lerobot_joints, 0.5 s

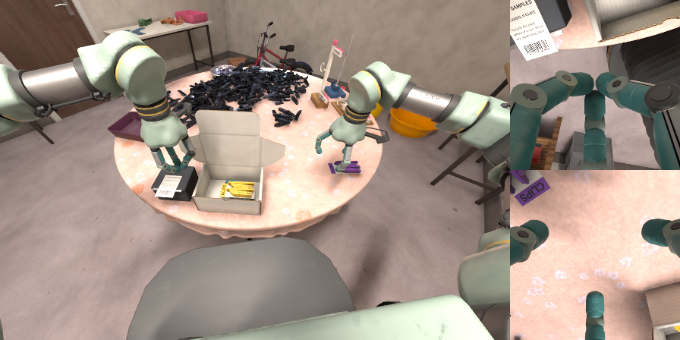R joints 92 57 -88 103 -127 111 78, 499 -331 157, 6 0 -100, -37 93 -3, 82, tips 0 -49 146, 43 24 146, -42 24 146. L joints 102 34 -88 108 -117 117 -55, 458 140 228, 0 0 -100, 0 -100 0, 4, tips 0 10 147, 8 -5 146, -9 -5 146. Torso joints 264. Base. Head -8 48. Camera 103 -12 578, 66 -9 -75, -14 -99 0
{"right_j1.pos": 92.1, "right_j2.pos": 57.0, "right_j3.pos": -88.0, "right_j4.pos": 102.5, "right_j5.pos": -127.0, "right_j6.pos": 110.7, "right_j7.pos": 77.9, "right_grip.pos": 58, "right_thumb_x.pos": 0.0, "right_thumb_y.pos": -48.8, "right_thumb_z.pos": 145.9, "right_index_x.pos": 42.8, "right_index_y.pos": 24.5, "right_index_z.pos": 146.4, "right_middle_x.pos": -42.0, "right_middle_y.pos": 24.3, "right_middle_z.pos": 146.0, "left_j1.pos": 101.6, "left_j2.pos": 34.5, "left_j3.pos": -87.8, "left_j4.pos": 108.2, "left_j5.pos": -117.5, "left_j6.pos": 117.0, "left_j7.pos": -54.7, "left_grip.pos": 3, "left_thumb_x.pos": 0.0, "left_thumb_y.pos": 9.8, "left_thumb_z.pos": 146.6, "left_index_x.pos": 8.4, "left_index_y.pos": -5.2, "left_index_z.pos": 146.2, "left_middle_x.pos": -8.7, "left_middle_y.pos": -5.2, "left_middle_z.pos": 146.2, "t1.pos": 264.2, "forward.pos": 0.0, "left.pos": 0.0, "turn_left.pos": 0.0, "pan.pos": -7.9, "tilt.pos": 48.1}

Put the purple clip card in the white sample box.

{"right_j1.pos": 86.1, "right_j2.pos": 56.3, "right_j3.pos": -89.5, "right_j4.pos": 76.5, "right_j5.pos": -124.4, "right_j6.pos": 100.2, "right_j7.pos": 57.0, "right_grip.pos": 57, "right_thumb_x.pos": 0.0, "right_thumb_y.pos": -48.2, "right_thumb_z.pos": 145.9, "right_index_x.pos": 42.9, "right_index_y.pos": 24.9, "right_index_z.pos": 146.4, "right_middle_x.pos": -42.4, "right_middle_y.pos": 24.4, "right_middle_z.pos": 146.1, "left_j1.pos": 101.6, "left_j2.pos": 34.5, "left_j3.pos": -87.9, "left_j4.pos": 108.2, "left_j5.pos": -117.5, "left_j6.pos": 117.0, "left_j7.pos": -54.8, "left_grip.pos": 3, "left_thumb_x.pos": 0.0, "left_thumb_y.pos": 10.0, "left_thumb_z.pos": 146.0, "left_index_x.pos": 8.5, "left_index_y.pos": -5.4, "left_index_z.pos": 146.2, "left_middle_x.pos": -8.8, "left_middle_y.pos": -5.4, "left_middle_z.pos": 146.2, "t1.pos": 264.2, "forward.pos": 0.0, "left.pos": -0.2, "turn_left.pos": 0.0, "pan.pos": -8.0, "tilt.pos": 48.1}
